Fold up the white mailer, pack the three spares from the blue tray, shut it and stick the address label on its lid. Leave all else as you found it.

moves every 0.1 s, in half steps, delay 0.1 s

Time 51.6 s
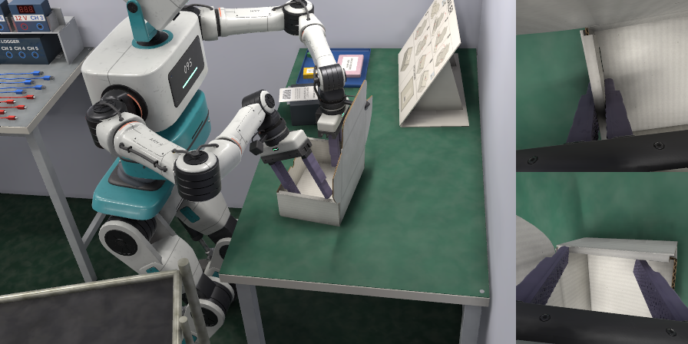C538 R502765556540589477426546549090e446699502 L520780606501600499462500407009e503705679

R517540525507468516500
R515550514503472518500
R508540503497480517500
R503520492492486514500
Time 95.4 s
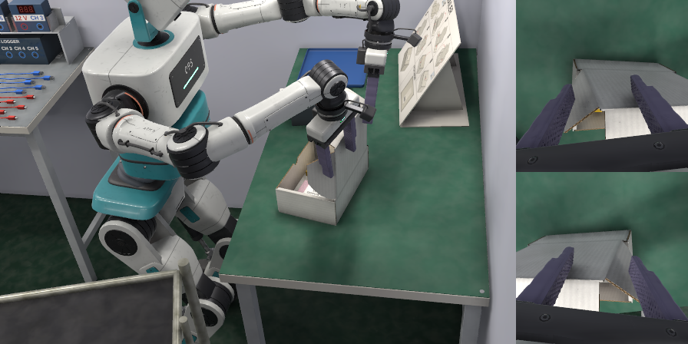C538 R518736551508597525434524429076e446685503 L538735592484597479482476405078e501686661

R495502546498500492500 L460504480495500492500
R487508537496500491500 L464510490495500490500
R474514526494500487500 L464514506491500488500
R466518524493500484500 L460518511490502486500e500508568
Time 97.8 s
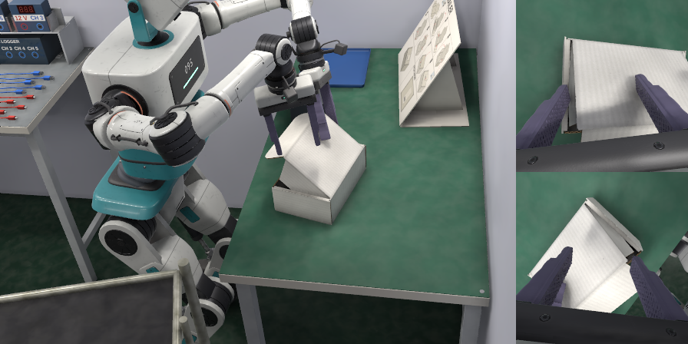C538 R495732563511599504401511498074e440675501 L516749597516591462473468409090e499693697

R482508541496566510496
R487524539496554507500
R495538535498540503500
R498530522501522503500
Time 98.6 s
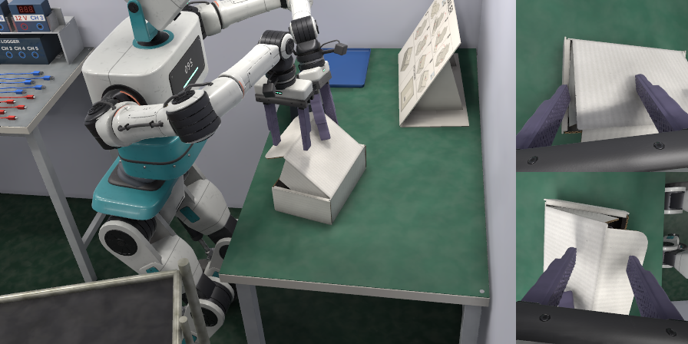C538 R491738573504600498411505546070e448671512 L516749597516591462473468409090e499693697

R485532512503504507500 L502498501
R490532508 L512484500
R496522502 L528474494499502502486
R498514499 L542486470496514514500
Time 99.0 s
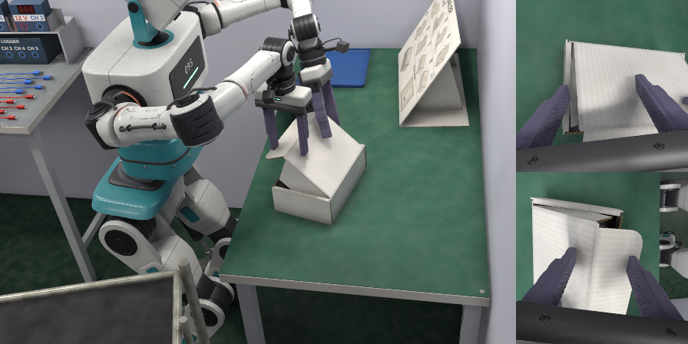C538 R489743575501600499412502547070e449673512 L518747597516591462472468410090e499693697

L554504444493526526473
R501504498500500500500 L553514434492530528500
L543516438492528524500
L539514442494524522497
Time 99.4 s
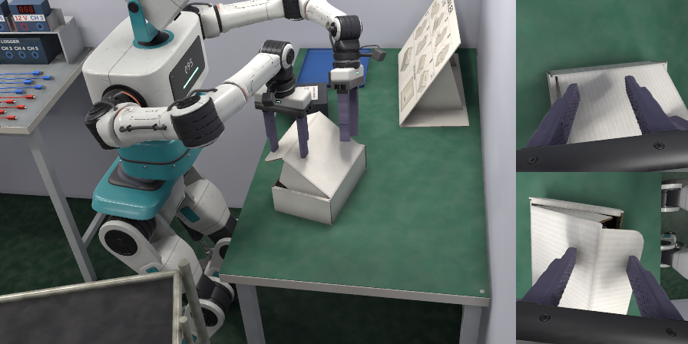C538 R489744575502600499412502547070e449674512 L528747586492590458463458417063e502696685

L516520432494518517500
L487534414495510511500
L468544407498504503500
L458550413
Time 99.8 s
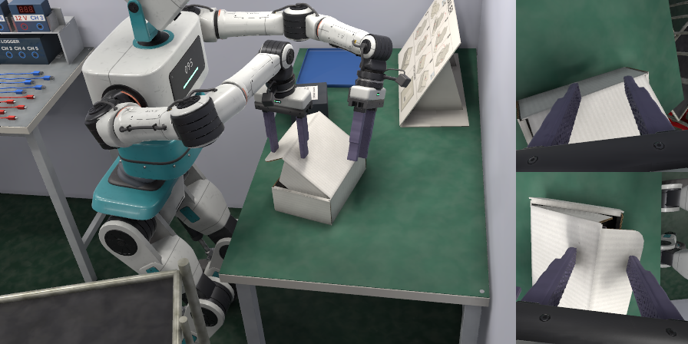C538 R489744575502600499412502547070e449674512 L529753569476586456459450424060e503701663

L461568441
L469590474
R503506499498500496500 L483572494
R508510495495500490500
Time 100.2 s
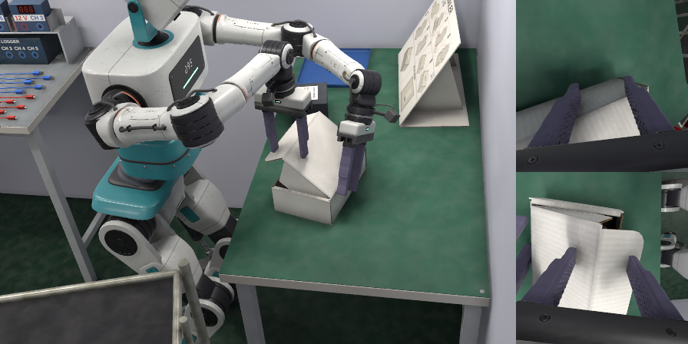C538 R489745575502600499412502547070e449674512 L521769559476587456459450424060e501709654

R515516491495500490500 L500504500
R523522489497500493500
R528526485502502504500
R531524484509500515500
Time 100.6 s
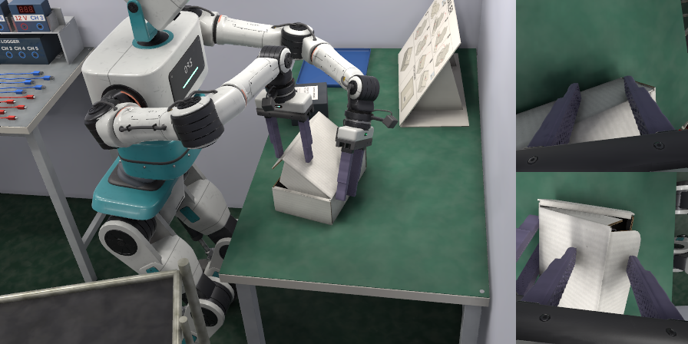C538 R492747574508600496412509547070e449674512 L521771559477587456459450424060e500711654

R527522486512500519500
R522520488508500517500
R511524493499500502500
R501532498490502482510
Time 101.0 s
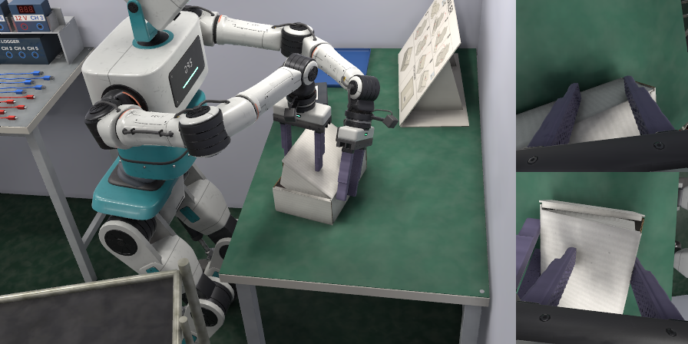C538 R497752571495600503412494547071e452680512 L521771559477587456459450424060e500711654

R493536503485502472500
R491534504486500473540e496486502
R492522505492500483540e500488507
R496512502498500496540
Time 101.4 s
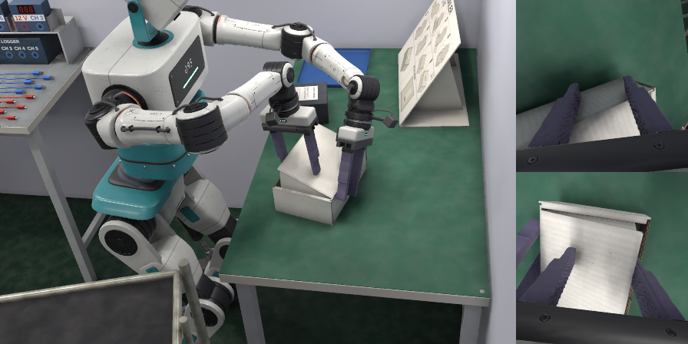C538 R496757572514599492413516547078e451678512 L521771559477587456459450424060e500711654

R500504500500500500526
hold
hold
hold
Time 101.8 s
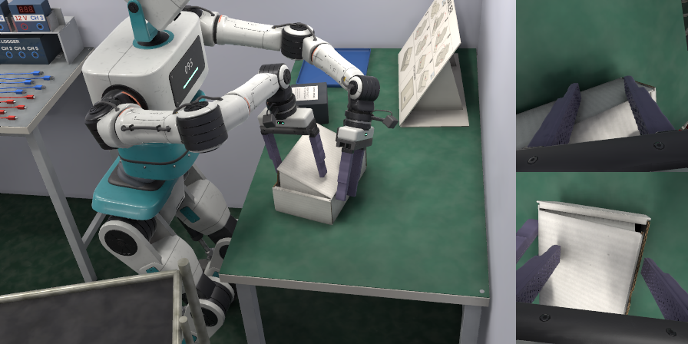C538 R495758572515599492413517547112e451677512 L521771559477587456459450424060e500711654

R487502506508500514500
R469506516517500534500 L502498501
R472512515516500531500 L523484524
R484520511509500515500 L553464554500500500497
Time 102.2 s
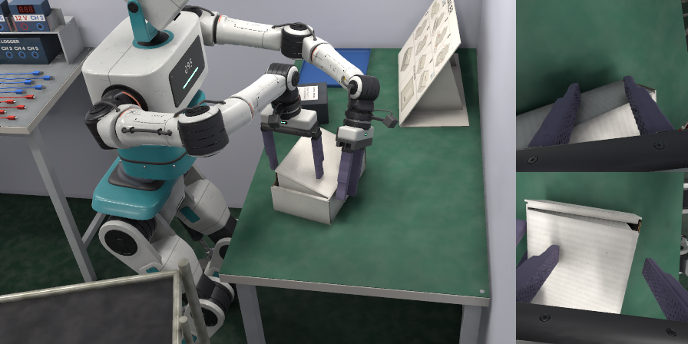C538 R492758574501600499412501548115e451679511 L521770559476587456459450424060e500711654

R492522505 L570454576499498497500
R496520502 L569456585499498494494
L565462589501496491500
R496504502 L562464593502494489497
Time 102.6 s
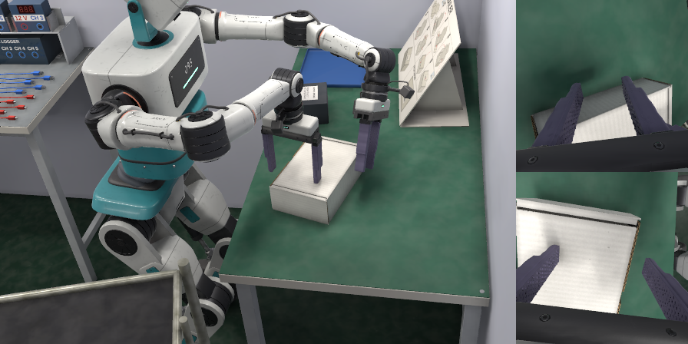C538 R491761574498600501412498548115e452682511 L534762574479587455459451424054e503706664

R496486502 L560464593500490488500
R497462501501500503471 L557464594498486487496e497476585
R506458483503500502500 L535470576493470489500
R515474460508500503500 L506478551484450492500
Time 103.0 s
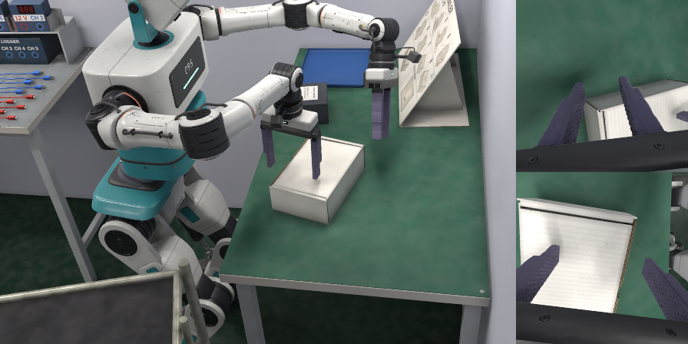C538 R491757574497600502412497548115e451681511 L549753597493588453462454420047e503702680

R523486444511500502500 L487486529477438495497
R525488440511500502466 L473488516473434498500
R525488440511500502460e472504469 L464490506472434499497
R522488441511502502463 L459494498473436502500e469522554
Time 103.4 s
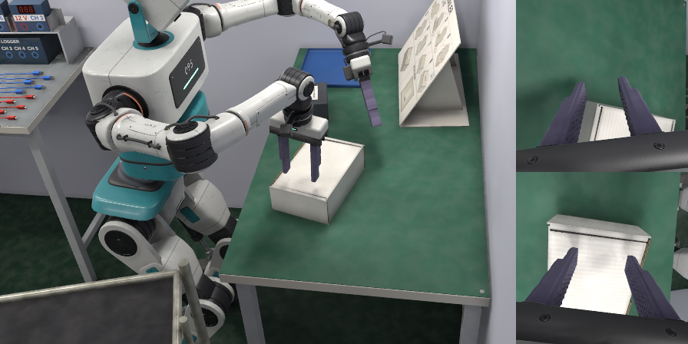C538 R495753562496599510412492547054e445683504 L546750603522578442499441419041e496702706

R522490441509502501460 L458496495473438502500e476554535
R524490442509500501472 L463496498473436502500e484564514
R522490450509500501500 L465492499471434501495e495556492
R512492470 L463490498471432498500
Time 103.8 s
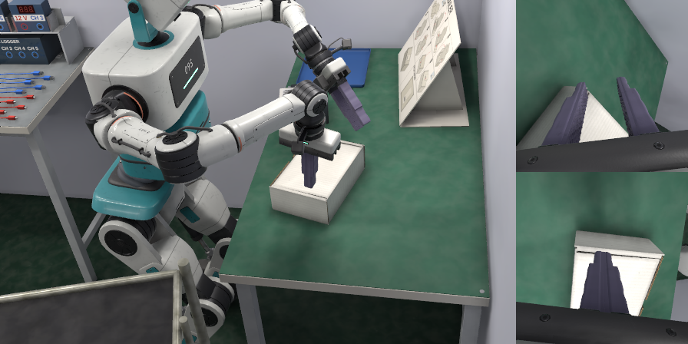C538 R501750550495598518413487547000e440684499 L537749603549567444533426441036e491711714

L468492499475438499500
L484492499484464499500
hold
L502500501500498500500
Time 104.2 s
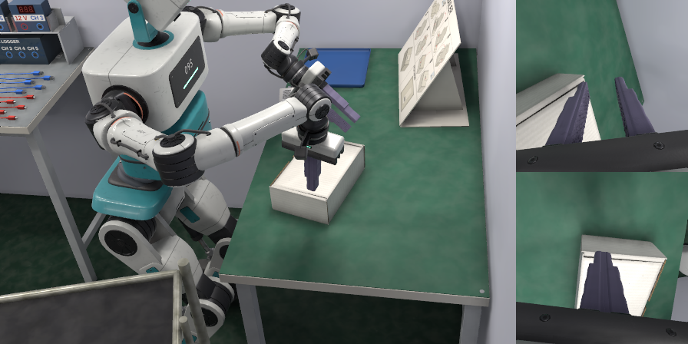C538 R501750547495598519413486547000e439685498 L531747602567559455549419467036e493720707

hold
L500502500500500500500
L500502500
B499500502
